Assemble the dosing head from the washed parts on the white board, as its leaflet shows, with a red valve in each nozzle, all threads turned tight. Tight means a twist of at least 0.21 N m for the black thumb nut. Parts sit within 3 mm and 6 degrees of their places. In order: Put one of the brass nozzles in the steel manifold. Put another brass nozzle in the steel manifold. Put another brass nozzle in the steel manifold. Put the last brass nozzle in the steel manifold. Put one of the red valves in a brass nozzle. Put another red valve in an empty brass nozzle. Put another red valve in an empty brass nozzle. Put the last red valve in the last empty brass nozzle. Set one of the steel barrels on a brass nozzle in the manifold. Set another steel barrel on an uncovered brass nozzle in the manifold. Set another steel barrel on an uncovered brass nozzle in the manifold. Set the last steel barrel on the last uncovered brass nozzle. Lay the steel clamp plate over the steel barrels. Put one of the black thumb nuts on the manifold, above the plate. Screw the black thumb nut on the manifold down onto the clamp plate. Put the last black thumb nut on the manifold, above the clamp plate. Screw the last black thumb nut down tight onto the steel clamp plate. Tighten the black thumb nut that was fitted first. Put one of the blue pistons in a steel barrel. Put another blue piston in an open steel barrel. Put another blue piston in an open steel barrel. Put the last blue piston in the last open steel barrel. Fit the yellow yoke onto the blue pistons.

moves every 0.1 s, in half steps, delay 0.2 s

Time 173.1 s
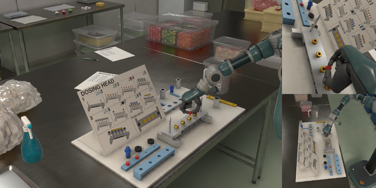C527 R553693579500600502400500496003t518533607i518558608m507545563r490542556l478542551e648604577

R499500497498500499500
R497504498496500499500
R495508497494500501500
R498510496
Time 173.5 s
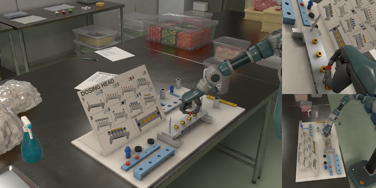C527 R553693579500600501400500496003t518533607i518558608m507545563r490542556l478542551e648604577

R501510496
R501508496
R501508496
R501510496
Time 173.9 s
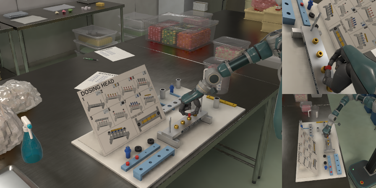C527 R552696579500600499400500496003t518533607i518558608m507545563r490542556l478542551e647604578

R501508496
hold
hold
hold
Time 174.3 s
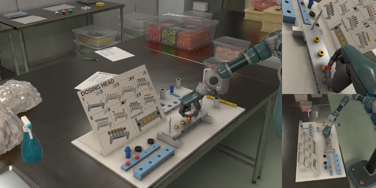C527 R552698579500600499400500496003t518533607i518558608m507545563r490542556l478542551e646605578

R501500496t500502499i501496498
Rt500500499i500499500
Rt500499500i500501500
Rt500498500i500502500
Rt500497500i500502499
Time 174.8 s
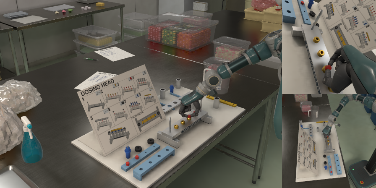C527 R552698579500600499400500496004t518532606i518558609m507545563r490542556l478542551e645605578

R502494497t500497501i500503500
R502478497t499492500i498509499m500499504r500499502l500498503
R499458494500502500500t498488500i498514499m500499506r500498506l500499503
R486440481500508500500t498491500m500500506l501498506
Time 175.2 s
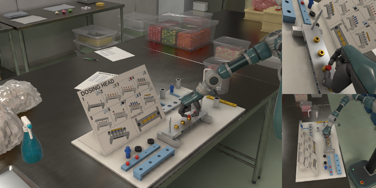C527 R552697579500600499400500496009t518529607i518561608m507545563r490542556l478542551e646605578

R474434467500518500500t499496500m500500506l501500504
R455440449501528498500i500502500m500500506r500500502l500500503
R444456437501534498500r500500502l500500502
R436470431501538498500r500500502
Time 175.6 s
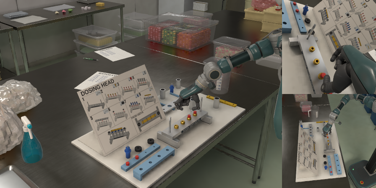C527 R549686575500600498400500504025t516519607i516574607m507544571r490540562l479540557e648603577

R439482434500540500500r500500502
R441486437502540501500r500500502l500500501
R446488441502540501500
R448492442502540501500l501499501
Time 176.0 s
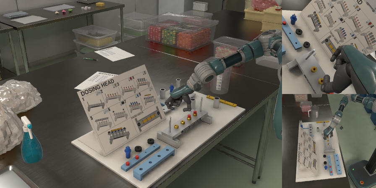C527 R536680562500600499405500530025t516519607i517575607m507544574r490540565l478540558e637606579

R448494442500540500500
R449496443501538498500
R451498444501538498500e401518478
R451500444501538498500
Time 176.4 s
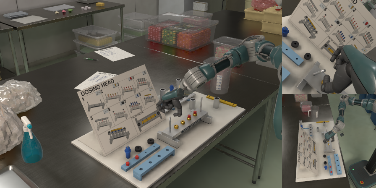C527 R525679551499600499417500555025t516519607i517575607m507544574r490540566l479539559e620611578

R450500446501538498500
R448502445501538498500
R448506445503538499500
R449510443502540501500e406522440
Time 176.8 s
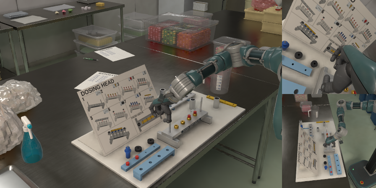C527 R514679540500600499434501575025t516519607i517575607m507544574r490540566l479539559e600616572

R449516443500540500500e411516436
R447522444500538500500e414516428
R447530444501538498500
R448542445503538499500
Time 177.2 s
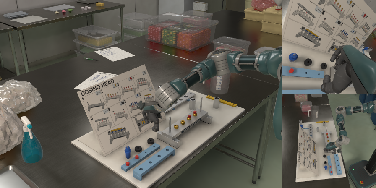C527 R504681529500600499458501591025t516519607i517575607m507544574r490540566l479539559e581620561

R453556448502538501500
R464574458502536501500
R474582470500530500500
R487570484500520500500e481530443
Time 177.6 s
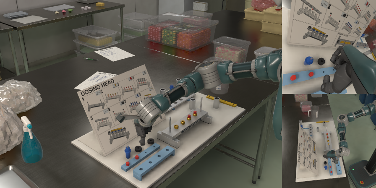C527 R493691519501600500484500599025t516519607i517575607m507544574r490540566l479539559e566627543

R496548495
R501524498
hold
hold
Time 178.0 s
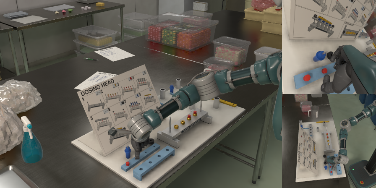C527 R491704516501600500496500600025t516519607i517575607m507544574r490540566l479539559e561633531

hold
hold
hold
R500500500
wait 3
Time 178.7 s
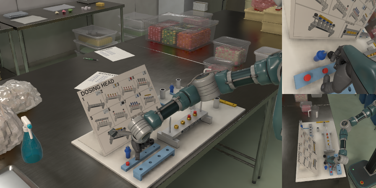C527 R491705516501600500495500600025t516519607i517575607m507544574r490540566l479539559e562634531

R505506493t501504500i501495501
R507514493
R507520493i500495500
R505520496i500495500
R503518495t500502500i500495500
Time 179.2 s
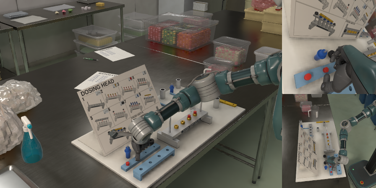C527 R491706516501600500495500600020t517522607i517571608m507544574r490540566l479539559e562635530

R502512497t500503500i501495500
Rt500504500i501495500
Rt501504500i501495500
Rt500504500i500495500
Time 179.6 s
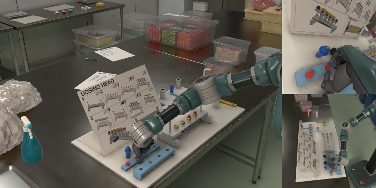C527 R492710515501600500495500600015t517525607i517565608m507544574r490540566l479539559e562637529

Rt500504500i500495500
Rt500504500i500495500
Rt500504500i501495500
Rt500500499i500499499
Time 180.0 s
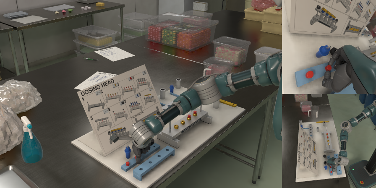C527 R492710515501600500495500600007t517530607i518559608m507544574r490540566l479539559e562637529

Rt501501498i501497498
Rt501504497i501495496m500500497r500500497l500500498
R499498497t501506497i501494496
R501486496i501494497m500500497r500500497l501500497
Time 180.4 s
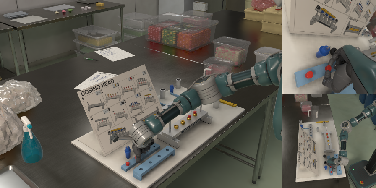C527 R492710516501600500495500600005t517531607i518558608m507544574r490540566l479539559e562637529

R501470496i502492496m500500497r500500497
R501450498m500500497l501501498
R503432499i501492496m500500497r500500497l500500498
R513416506500490500500m500500497l500500498e504458544
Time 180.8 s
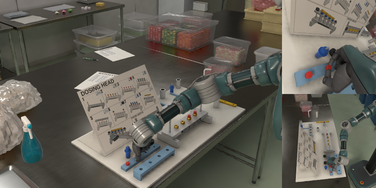C527 R492707515501600500495500600003t518533606i519558608m507544570r490540562l479539556e562636530

R525408513500478500500m500500497r500501497l500500498e516450565
R543420525500470500500
R558442533501464498500t499504498m500500497r500501498l500501498
R567462537501462498500
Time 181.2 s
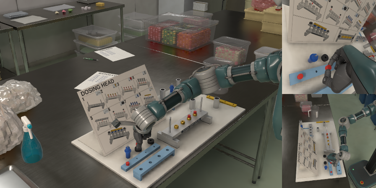C527 R494692517500600500488500599003t518533606i518558608m507544566r490540559l479539554e564628539

R567474537500462500500
R564482534498462499500m500501499r500501499l500501499
R559486534498462499500e575472567
R557488537500462500500e579468562
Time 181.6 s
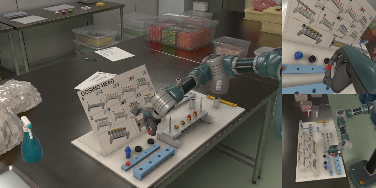C527 R506682524500600501463499593003t518533606i518558608m507544563r490541557l478540552e576623556

R554488537500462500500r499501499l500501499
R553488539500462500500
R549488541498462499500
R545488543500462500500
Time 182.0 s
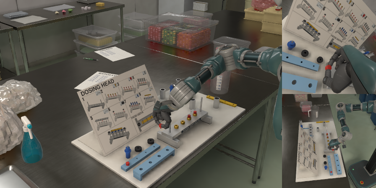C527 R518680532500600501440500580003t518533606i518558608m507545563r490542557l478542551e592617569

R543488544500462500500
R540488547500462500500
R541488550498462499500
R539488553500462500500
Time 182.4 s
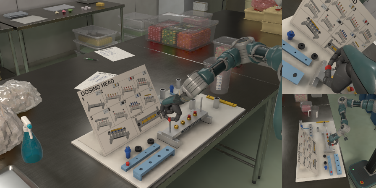C527 R527678541500600501421500561003t518533606i518558608m507545563r489542556l478542551e611612576

R536490557500464500500
R535494558500462500500
R536502561498462499500
R536518561498462499500
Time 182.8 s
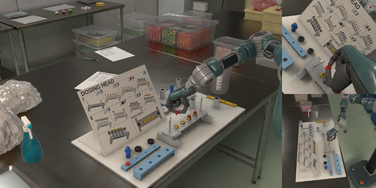C527 R535676553501600501407500538003t518533606i518558608m507545563r489542556l478542551e630606579

R533536557499462502500
R527560545501464503500e518494498
R518572530501468503500e493504500
R508566513500478500500
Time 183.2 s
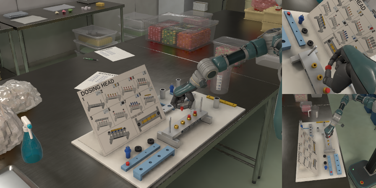C527 R542679565501600500401501512003t518533606i518558608m507545563r489542556l478542551e642604579

R503548502
R502524497
hold
hold
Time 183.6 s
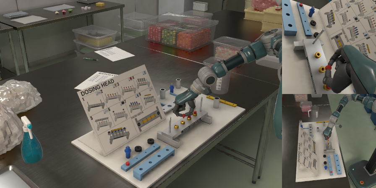C527 R544692570501600500400501496003t518533606i518558608m507545563r489542556l478542551e640605579

hold
R499500497
R498502496498500503500t500503499i502491495r500501500
R496506495494500505500
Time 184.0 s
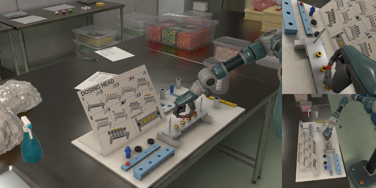C527 R544693570501600500400501496003t518533606i518558608m507545563r489542556l478542551e640605579

R498508496
R499510497496500502500
R499512497
R501512496
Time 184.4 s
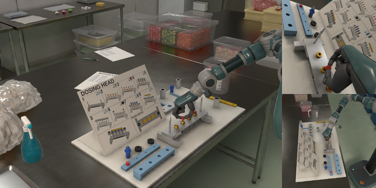C527 R543695570498600497400498496003t518533607i519557608m507545563r490543556l478542551e640606579

R501510496
R502508497
R501506496
R501502496
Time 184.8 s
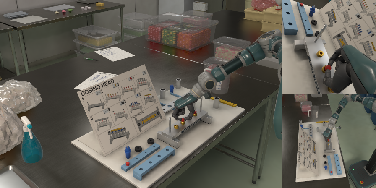C527 R543697570498600496400498496003t518533607i519557608m507545563r490543556l478542551e639607579

hold
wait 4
R502500494
hold
hold
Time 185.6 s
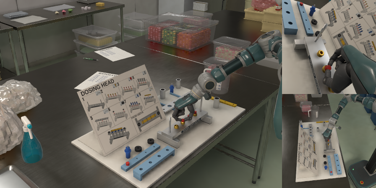C527 R543698570498600496400498496003t518533607i519557608m507545563r490543556l478542551e638607579

hold
Rt500502499i501496498
R501502496t500500501i500499500
Rt500499500i500501500
Rt500498500i500502500
Rt500497500i500502500
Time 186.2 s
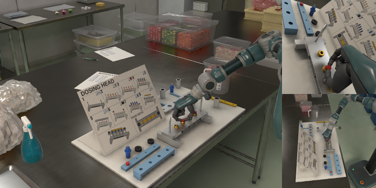C527 R543698570498600496400498496004t518533607i519558609m507545563r490543556l478542551e638607579

R501496496t500497500i500503500
R502478497t499492501i498509499m500499504r500498503l501498503
R498458496t499489500i498514499m500499506r500497504l500499503
R484448491500498500500t499490500m500500506r500498507l501498506
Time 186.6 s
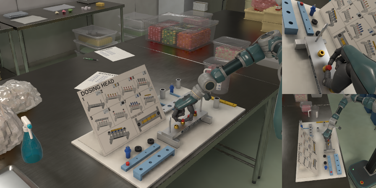C527 R543698569498600496400498496008t518530607i519560609m507545563r490543556l478542551e638607579

R462450481500494500500t499495499i499507500m499500506l500499503
R433466471503490499500m499500505r500500504
R411484460503486499500m500499504l500500502
R397498456501484498500t500501500r500500502e399512498
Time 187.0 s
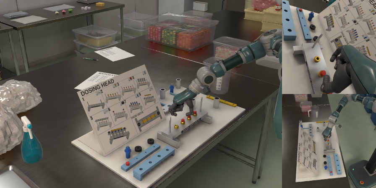C527 R540689568498600496400498494026t516518607i517574608m507544570r490540563l478540556e639605579

R396506453500484500500m500500501r500500502e392514491
R400510448502482501500l501500502e392516484
R404512441503480502500e395522476
R410512433504480501500e400522469
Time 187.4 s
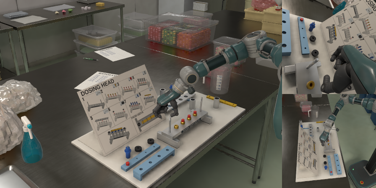C527 R520688560499600497401499484025t516519607i517575608m506543574r490540565l478540558e619607578

R417512423503480499500e406522464
R428512414503480499500l500499500e411522460
R435514407502480501500e422520458
R447514400502480501500
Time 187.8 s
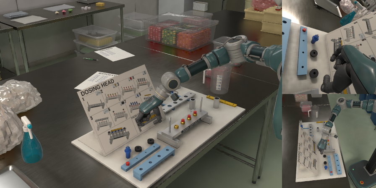C527 R501691548500600498405500470025t516519607i517575608m506544574r490540566l479540559e598611573

R455514396502480501500
R460516392503482499500
R463520395502484501500e435518446
R468530402502486501500
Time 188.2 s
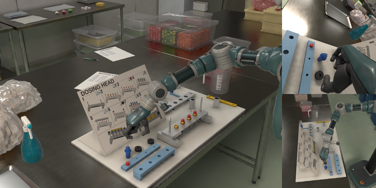C527 R489694528500600499410500457025t516519607i517575608m506544574r490540566l478539559e583615564

R472538417502490501500
R483542447500494500500
R493536475
R502522494
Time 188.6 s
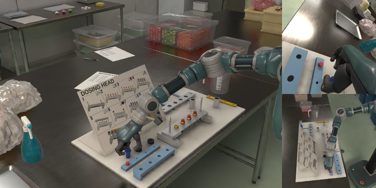C527 R482700509501600501415501448025t516519607i517575608m506544574r490540566l478539559e571620553

R502506497502500501500
hold
hold
R498506499t500502500i500497500
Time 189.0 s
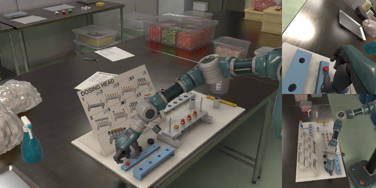C527 R481705506501600500415501447025t516519607i517575608m506544574r490540566l478539559e570623549

R496514499t501504500i501495500
R497522498i501495500
R498520496i501495500
R501516496i500495500
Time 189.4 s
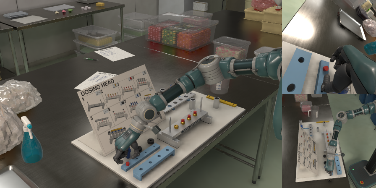C527 R481706506501600501415501447022t516521607i517572608m506544574r490540566l478539559e569624549

R501510498t500503500i500495500
Ri500495500
Rt500504500i500495500
Rt501504500i501495500
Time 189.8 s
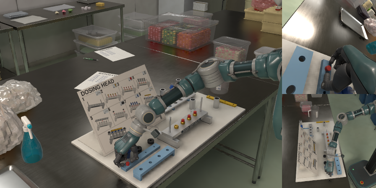C527 R480710506501600501415501447016t517524607i517566608m506544574r490540566l478539559e569627547

Rt501504500i501495500
Rt501504500i501495500
Rt500503500i500495500
Rt499504500i500495500
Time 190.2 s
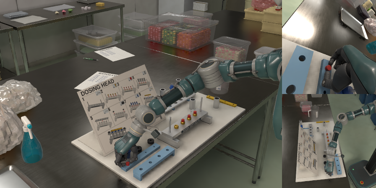C527 R480710506501600501415501447008t518529607i518560608m506544574r490540566l478539559e569627547

Rt500500499i500498499
Rt500502497i501497497m500500498r500500498l501501499
Rt501505497i501495496m500500497r500500497l501501497
R502488497m500500497
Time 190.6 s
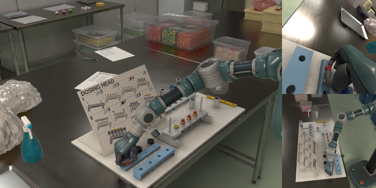C527 R480710506501600501415501447004t517531607i518557609m506543574r490540566l478539559e569627547

R502472497t500506498i501493497m500500497r500500497l501500497
R501450498t500505498m500500497r500500497e499468516
R504436501m500500497l500500498e501458523
R514434505m500500497r500500497l500500498e511456530
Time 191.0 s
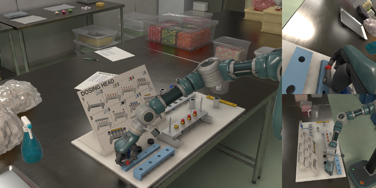C527 R480708506501600501415501447003t518533606i518558608m506544570r490540563l479540556e569626548

R531442512500504500500
R557450527500508500500m500500497r500501497l500501498
R578454542500512500500
R591458551500516500500
